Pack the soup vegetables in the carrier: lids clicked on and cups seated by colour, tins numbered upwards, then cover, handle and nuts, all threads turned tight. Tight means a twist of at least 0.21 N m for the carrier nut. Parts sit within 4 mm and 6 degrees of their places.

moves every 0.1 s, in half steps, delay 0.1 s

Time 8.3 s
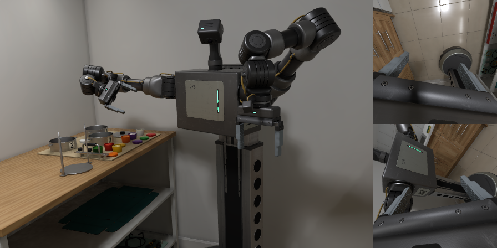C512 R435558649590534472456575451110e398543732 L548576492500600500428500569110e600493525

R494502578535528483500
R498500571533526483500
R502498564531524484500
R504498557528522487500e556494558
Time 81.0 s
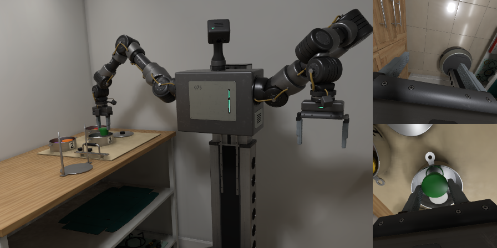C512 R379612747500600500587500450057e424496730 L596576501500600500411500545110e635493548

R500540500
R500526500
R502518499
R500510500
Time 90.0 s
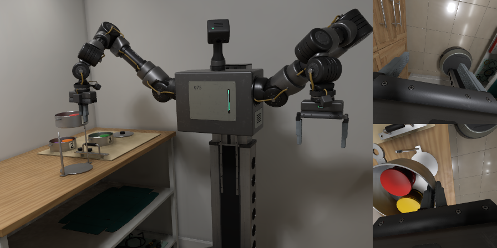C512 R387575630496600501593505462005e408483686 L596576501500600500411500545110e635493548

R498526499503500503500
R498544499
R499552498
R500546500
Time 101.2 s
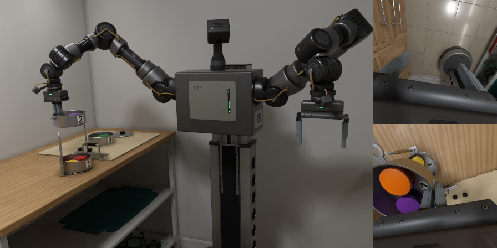C512 R355575644504600498412505548005e406484680 L595576501500600500411500545110e635493548

R504500491499484498500e494502493
R501500498e497500497
R502498499499500498500
hold
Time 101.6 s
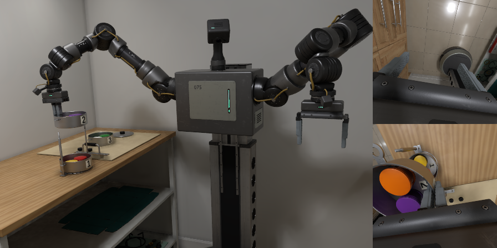C512 R355576642505600498408505538005e405485678 L595576501500600500411500545110e635493548

hold
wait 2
R501512502
R501526502
R502546501499498498500
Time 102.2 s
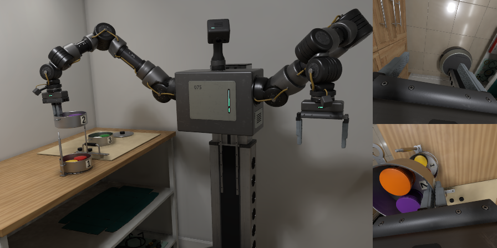C512 R355576642505600498408505539005e405485678 L596576501500600500411500545110e635493548

R502554499
R500546500
R500530500
R502520499
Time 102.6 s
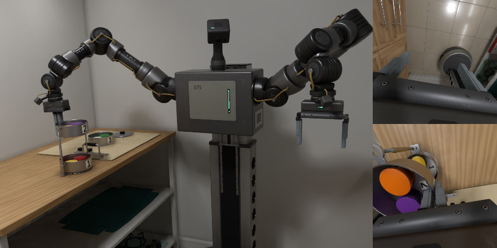C512 R355586642505600498408506538005e401490679 L595576501500600500411500545110e635493548

R504516499
R502508499
hold
hold
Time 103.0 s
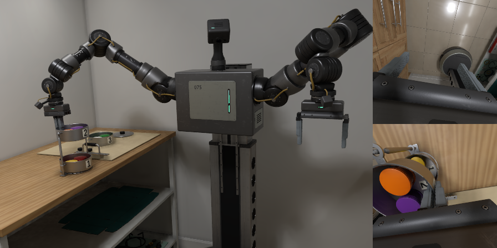C512 R355590642505600498408506538005e399492679 L596576501500600500411500545110e635493548

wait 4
R502496499
hold
hold
hold
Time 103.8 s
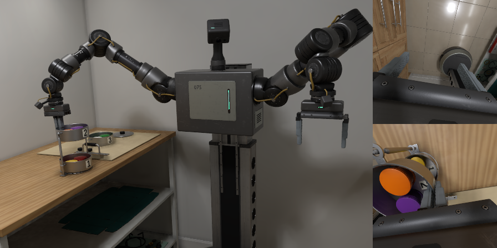C512 R355590642505600498408506538005e399492679 L596576501500600500411500545110e635493548

R501508502
R501518502
R502524501
R502528499
R502538499
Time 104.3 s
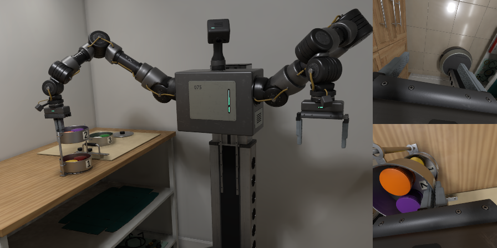C512 R355593642505600498408506538005e398494680 L595576501500600500411500545110e635493548

R502548499
R500560500
R502564499
R502552501
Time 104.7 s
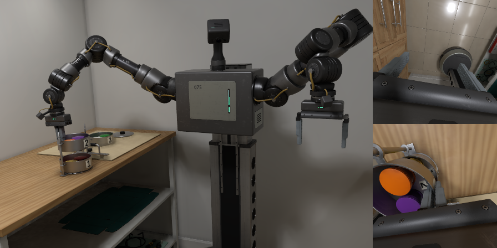C512 R355603642505600498408506538005e394499679 L596576501500600500411500545110e635493548

R502534501498500501500
R502522499
R502514499
R502506499
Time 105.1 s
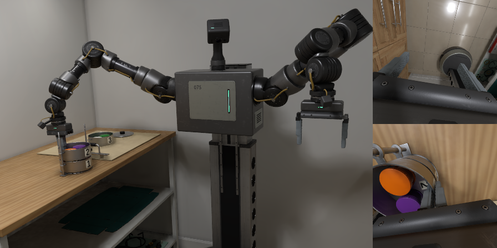C512 R355613642505600498408505538005e391505679 L595576501500600500411500545110e635493548

hold
R502500499
hold
R502502499500500500517
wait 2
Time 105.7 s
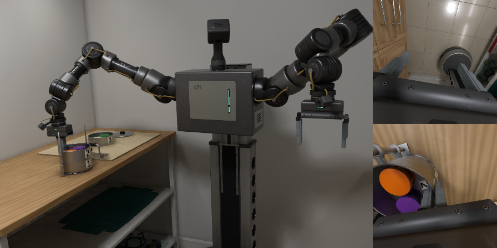C512 R355613642504600498408505538007e391505679 L596576501500600500411500545110e635493548

hold
R498496501
R499482502
R501466502
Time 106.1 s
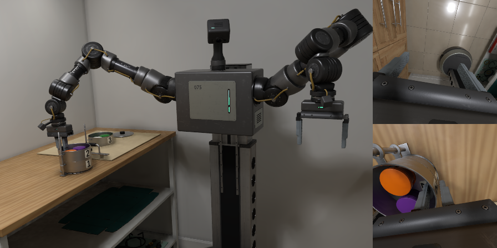C512 R355613642505600498408505538022e391505679 L596576501500600500411500545110e635493548

R502446501
R503436503
R503448512501500504500
R506470523503502505500
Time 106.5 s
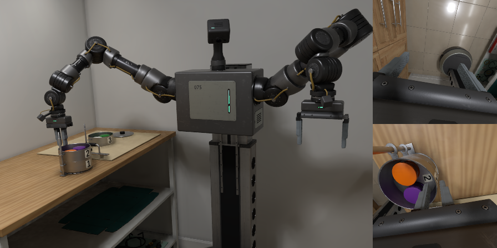C512 R356602643504600498408505538022e394500680 L596576501500600500411500545110e635493548

R512488536503502505500
R517494549503502505500
R527498573501504504500
R535498594501506502500
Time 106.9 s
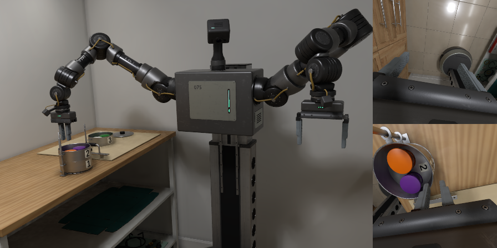C512 R358600651500600500408500539022e398495686 L595576501500600500411500545110e635493548

R540500605500506500500
R543502609502506499500
R543504609502506499500
R543506609502506499500
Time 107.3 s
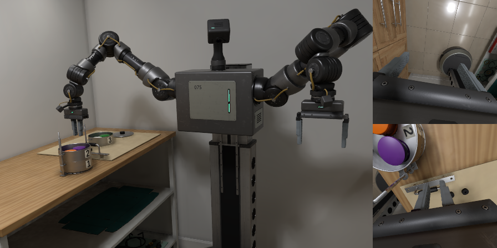C512 R367600673499600500410500543022e406493704 L596576501500600500411500545110e635493548

R541508609499506498500
R541508611499506498500
R541508609500506500500
R543510609502506499500
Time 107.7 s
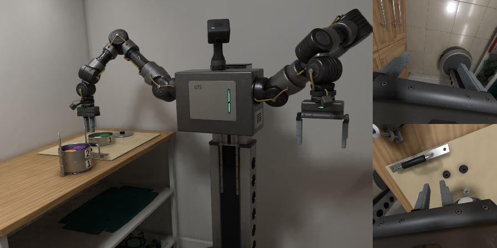C512 R376602696500600499412500547022e417491717 L596576501500600500411500545110e635493548

R543510609502506499500
R540508607502506499500
R537508604500506500500
R535508594500504500500
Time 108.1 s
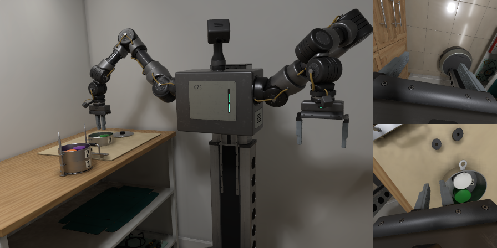C512 R384604718500600500414500551022e428490727 L596576501500600500411500545110e635493548

R527506572502504499500
R518504547
R509502520
hold
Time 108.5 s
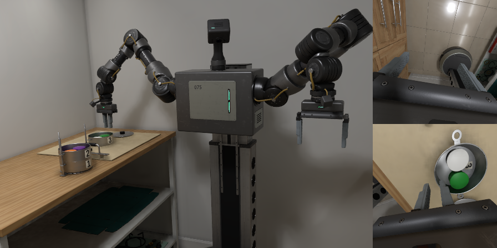C512 R390605731500600500415500553022e435490732 L596576501500600500411500545110e635493548

R498498501500500500500
hold
R500500500
hold
hold
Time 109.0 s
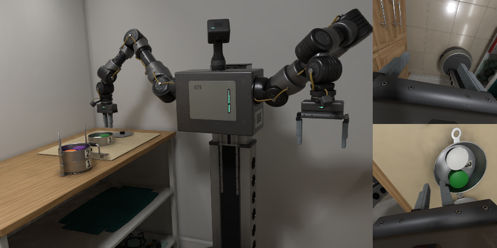C512 R390605732500600500415500553022e435490733 L596576501500600500411500545110e635493548

hold
R498502501
hold
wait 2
R499510498
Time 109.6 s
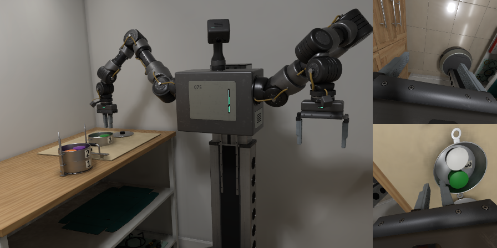C512 R389605732500600500415500553022e435490733 L596576501500600500411500545110e635493548

R501524498
R499546498
R500562500
R500568500
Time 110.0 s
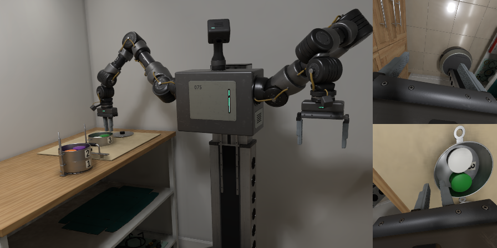C512 R389612731500600500415500553022e433493734 L596576501500600500411500545110e635493548

R498562501
R500546500
R502530499
R502516499
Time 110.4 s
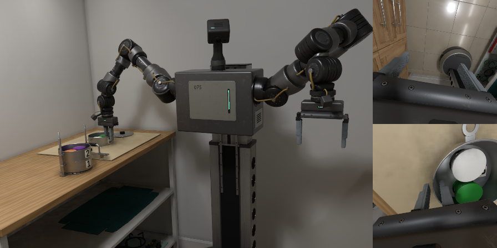C512 R389623731500600500415500553022e427502736 L595576501500600500411500545110e635493548

R500508500
hold
hold
R500500500500500500478
hold
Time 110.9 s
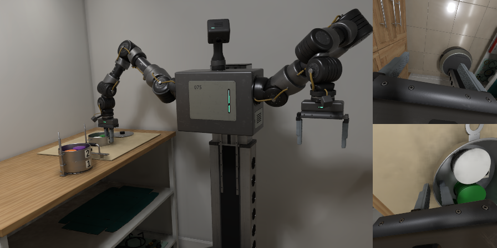C512 R389625731500600500415500553022e426504737 L596576501500600500411500545110e635493548

hold
hold
hold
hold
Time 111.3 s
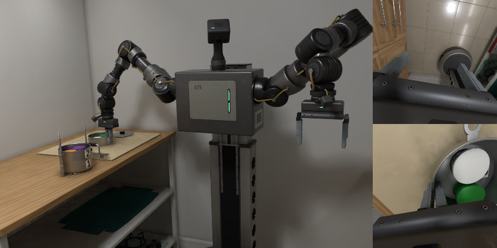C512 R389625731500600500415500553006e426504737 L596576501500600500411500545110e635493548

hold
hold
R499486496501500502500
R496470491503500505500
R490450470504498507500
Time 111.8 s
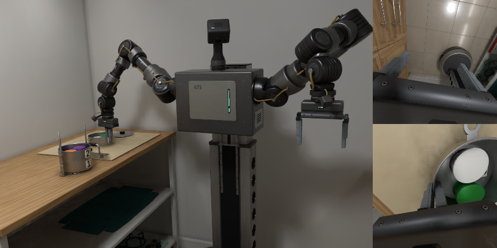C512 R389623731499600500415499553005e426503737 L595576501500600500411500545110e635493548

R485438444504496507500
R482430422503496503500
R481432412501496502500
R482432408500496500500
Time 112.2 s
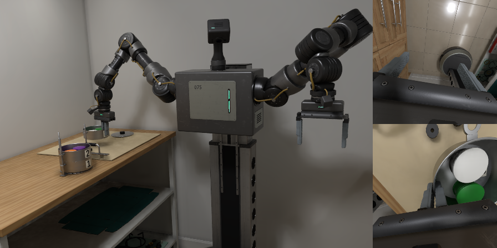C512 R386611719495600503414495551005e428494731 L596576501500600500411500545110e635493548

R485434409500496500500
R486432408500496500500
R488432406501496502500e500476469
R492432407501494502500e498496492
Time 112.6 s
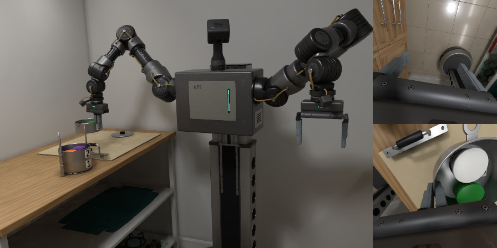C512 R383597699496600503413495549005e427486721 L595576501500600500411500545110e635493548

R494432406498494501500e489512505
R495434408498496501500e476520502
R494438406500496500500e463526493
R497444402500494500500e456516472
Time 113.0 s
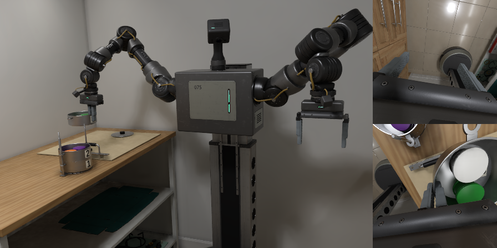C512 R381583680495600503411495546005e424487720 L596576501500600500411500545110e635493548

R501452394500494500500
R506466389501494502500
R510478386499494502500
R513488385498494501500
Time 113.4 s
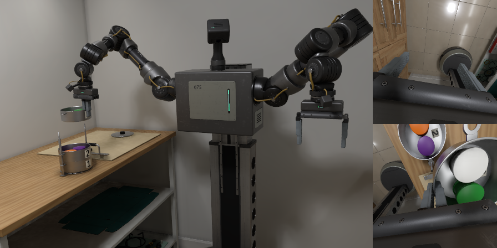C512 R382575658495600503410494543005e416486710 L595576501500600500411500545110e635493548

R514494389498494501500
R514498397
R516500409499496502500e476502430
R512504437e477510452
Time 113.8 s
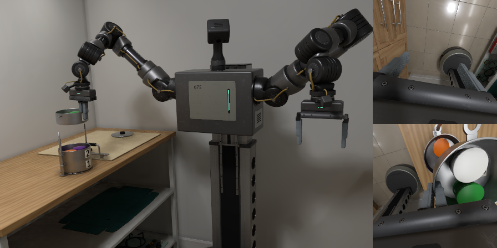C512 R385574636495600503408495540005e410483692 L595576501500600500411500545110e635493548

R507508465498498501500
R503506487
hold
hold
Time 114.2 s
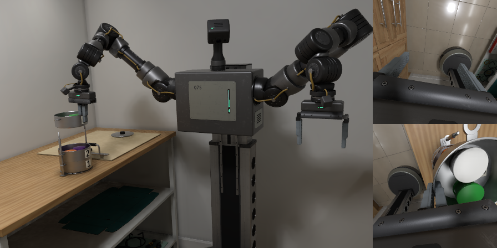C512 R386575629496600502408495539005e407485685 L595576501500600500411500545110e635493548

hold
hold
hold
R491496504503500503500
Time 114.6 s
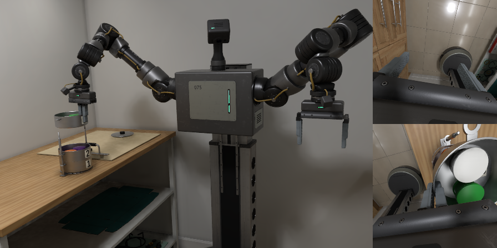C512 R386575629496600501408495539005e407485685 L596576501500600500411500545110e635493548

R480494511
R464490520
R447486528
R429484537
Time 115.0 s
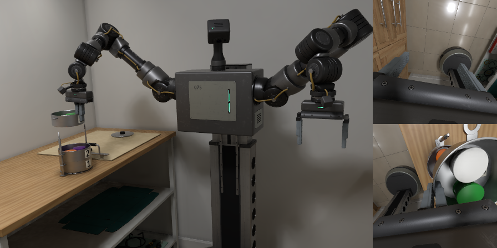C512 R381574632495600502408494539005e407485686 L596576501500600500411500545110e635493548

R417482545
R411480546
R415480545
R420480542
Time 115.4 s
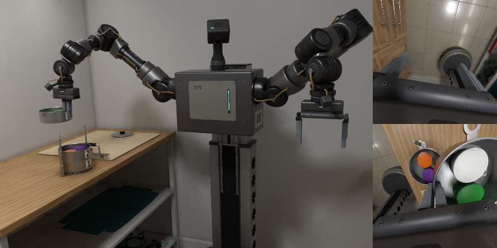C512 R364571641495600502408495539005e406486688 L595576501500600500411500545110e635493548

R431482537
R449486528
R466490519
R484494508
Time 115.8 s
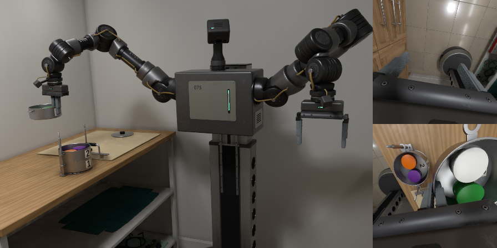C512 R351568648495600502408494539005e405486685 L595576501500600500411500545110e635493548

hold
hold
hold
hold
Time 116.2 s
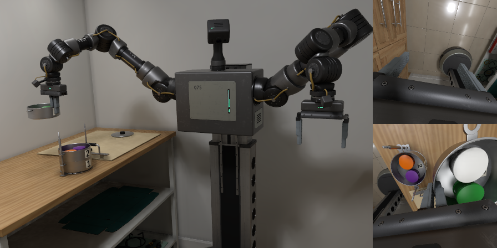C512 R350568648495600503408494539005e405486684 L596576501500600500411500545110e635493548

R509500496
R520502491
R540506479
R556508471
R573512462500498500500
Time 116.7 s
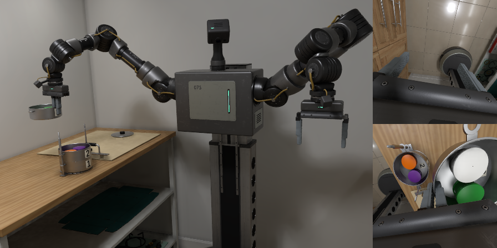C512 R353569646494600503408494539005e405486685 L595576501500600500411500545110e635493548

R583514460
R588516456
R586516457
R578514459
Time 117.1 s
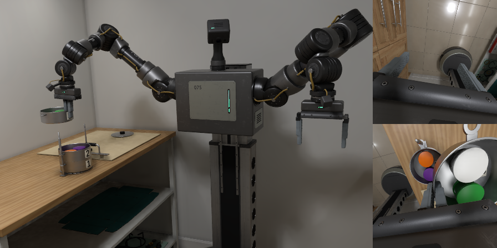C512 R370572638494600503408494538005e407485688 L596576501500600500411500545110e635493548

R569512465
R551508474
R533504483
R516502492
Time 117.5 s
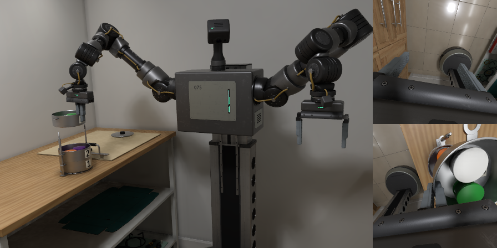C512 R384575631495600503408494538005e407484686 L596576501500600500411500545110e635493548

hold
hold
hold
hold
